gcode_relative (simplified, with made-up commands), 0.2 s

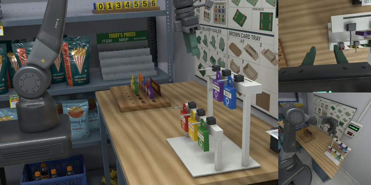R 621 -118 316, 17 -1 -98, -2 -100 0, 48. Base. Camera 200 -1248 504, 19 95 -27, 98 -21 -6

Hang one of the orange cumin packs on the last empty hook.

G91 G1 X-4.4 Y48.9 Z-5.0
